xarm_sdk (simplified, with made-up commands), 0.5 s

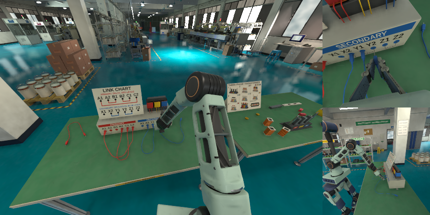R 606 218 68, 55 17 -82, 28 -96 -1, 12. Base. Camera 6 143 751, 79 7 -61, 9 -100 0
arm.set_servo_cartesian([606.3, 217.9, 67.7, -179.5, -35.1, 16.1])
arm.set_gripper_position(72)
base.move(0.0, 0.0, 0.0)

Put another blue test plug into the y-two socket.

arm.set_servo_cartesian([616.7, 220.9, 67.7, -179.5, -35.1, 16.1])
arm.set_gripper_position(0)
base.move(0.0, 0.2, 0.0)
